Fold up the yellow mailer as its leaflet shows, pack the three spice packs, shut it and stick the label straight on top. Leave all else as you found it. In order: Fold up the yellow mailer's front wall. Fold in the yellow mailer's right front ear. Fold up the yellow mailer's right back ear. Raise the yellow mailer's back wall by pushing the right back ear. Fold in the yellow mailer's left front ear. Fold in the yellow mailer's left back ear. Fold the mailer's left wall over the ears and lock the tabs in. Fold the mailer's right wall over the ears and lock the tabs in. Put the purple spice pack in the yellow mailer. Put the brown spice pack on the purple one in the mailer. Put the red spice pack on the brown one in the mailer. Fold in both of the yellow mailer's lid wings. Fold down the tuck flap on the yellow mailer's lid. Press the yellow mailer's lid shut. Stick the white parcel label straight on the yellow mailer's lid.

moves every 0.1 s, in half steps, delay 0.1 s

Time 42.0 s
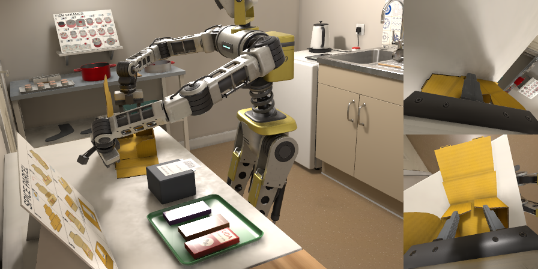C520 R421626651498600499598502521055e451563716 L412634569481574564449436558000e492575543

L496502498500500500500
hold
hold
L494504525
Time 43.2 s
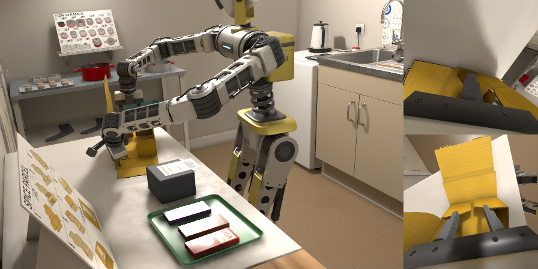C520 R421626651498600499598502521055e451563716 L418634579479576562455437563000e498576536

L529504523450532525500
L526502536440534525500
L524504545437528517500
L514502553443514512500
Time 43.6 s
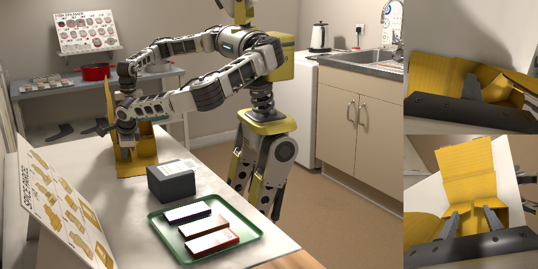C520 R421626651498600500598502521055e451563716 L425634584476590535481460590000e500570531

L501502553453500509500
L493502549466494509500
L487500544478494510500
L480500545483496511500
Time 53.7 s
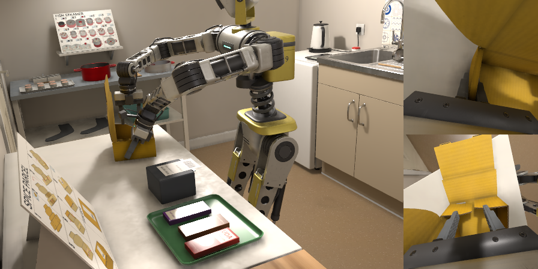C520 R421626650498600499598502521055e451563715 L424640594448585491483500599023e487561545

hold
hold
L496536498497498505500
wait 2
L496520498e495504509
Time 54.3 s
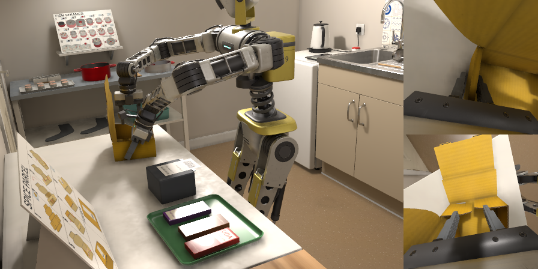C520 R421626650498600499598502521055e451563715 L424640594449586493484499599024e487561544

R501522504 L496506498497498505476e497498505
R501510504 L494502499
R499494511499494496481
R495484542483470498500
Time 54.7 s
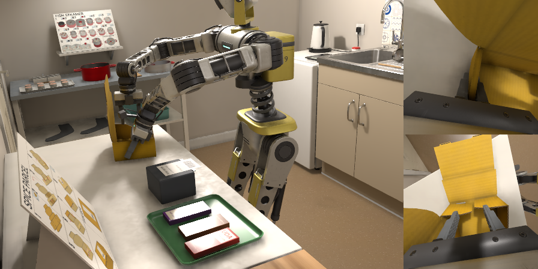C520 R421626650499600500598501521055e451563715 L424639594449586492484500599009e487560544

R491478574463446502475
R489482591457436504500
R486488591457434507491 L497506500
R485508584456438512500 L499506498501498504500
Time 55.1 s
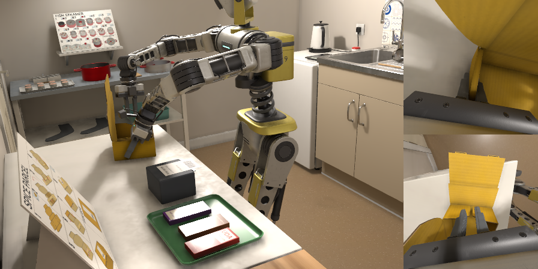C520 R420622663501598479586510550019e461562734 L424639594448585491484500599009e487560545

R484528582458442518490 L497506497505498506500
R484538579459446523500 L497506497507498505500
R483540575459448523500 L497506497508500504500
R486546565465452520500e517534505 L499506498507500505500
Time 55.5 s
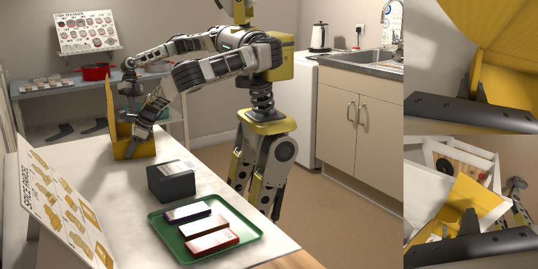C520 R417626681505587450555539574000e474564747 L424639594448585494483497599009e488560543

R491556543477466513500
R496558521488482507500
R498536507
hold
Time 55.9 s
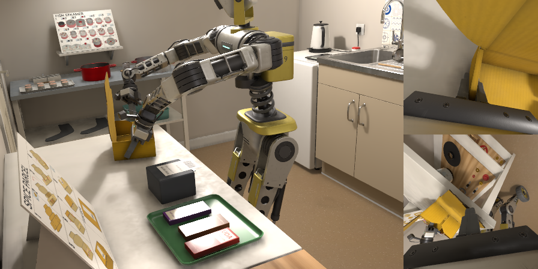C520 R415637691511577437531558575000e475571746 L424639594447585496484494598009e489560542

hold
hold
R504508502
R507516502500502500500
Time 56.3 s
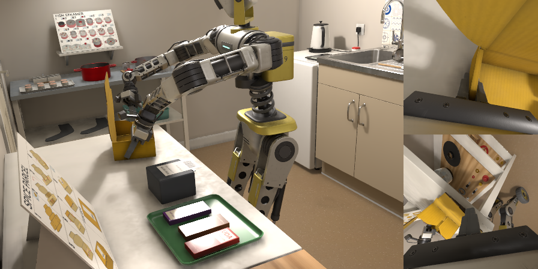C520 R416638692510577437530558576000e475571745 L424639594447585496484494598009e489560542

R507512487
R506502472
R504492473 L499506498497498503500
R504478476500498500500 L497506500494500502500
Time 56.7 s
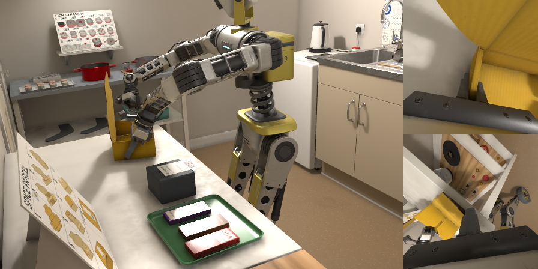C520 R417640689510577437531558575000e475572745 L424639594447585496484494598009e489560542

R505452468496488508500 L497506505493500503500
R508430455495478517500 L497506505494500505500
R509420444500472523500
R512422432506468526515
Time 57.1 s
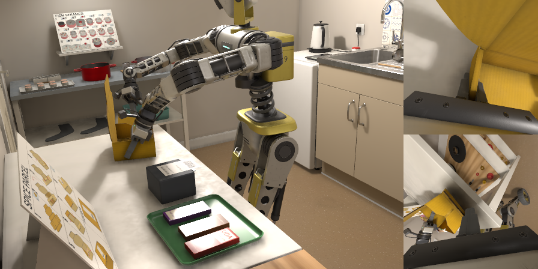C520 R418631684510577437521560577000e476569747 L424639593448585491484500599009e487560544

R512436426514466527500
R512454429526468526532
R512472432538478518500
R511486434543492512520 L497506503498498504500
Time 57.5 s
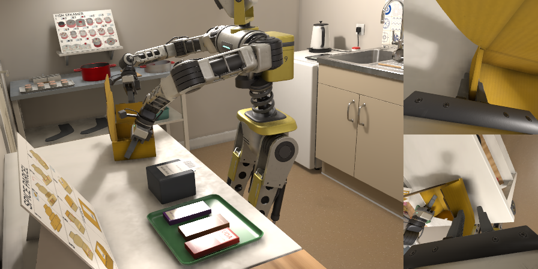C520 R420617669509585448490552585035e471566743 L424639594448585491484500599009e487560544

R511500437545500508500
R509510441545500508515
R508522452541500506500e449494418 L497506500
R505528465533500506505e463494432
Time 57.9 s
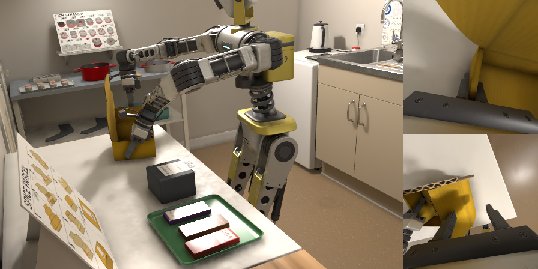C520 R422616656504598480485521597070e458565728 L424639594448585492484500599009e487560544

R504532479524500504500
R501536489515500503500
R501540492508500501500
R501540492501500502482
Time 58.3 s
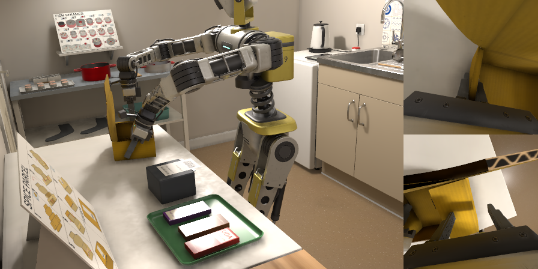C520 R423622650500600499485501599075e452565717 L424639594448585491484500599009e487560545

R496538488497500515500
R486536488495500529472
R478538492493500542500
R473540499492500550494
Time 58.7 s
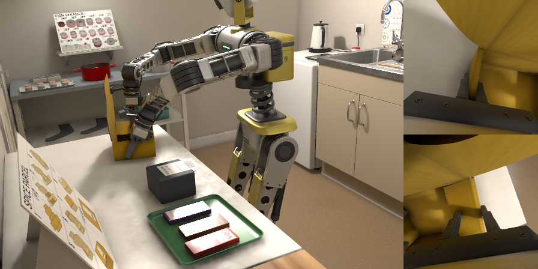C520 R422629647489599498484500599044e452569716 L424639594449585491484500599009e487560545

R473536499490500552500
R476530499492500548500
R483520498494500533500
R490510500495500519496
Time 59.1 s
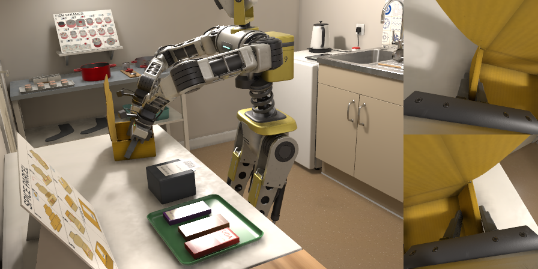C520 R417636647454589493484500599039e455574720 L424639594449585491484500599009e487560545

R492502506499500508500
R495500509500500503490
R496500514501500502489
R497498513501500502490
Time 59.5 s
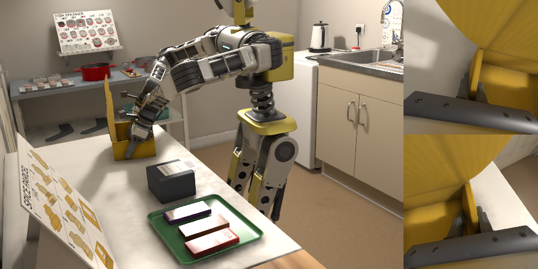C520 R416637648447584491484501599027e457575722 L424639594449585491483500599009e487560545

R496498514503502500490
R496498511504502499490
R496498508503500500490
R498498504503500500493
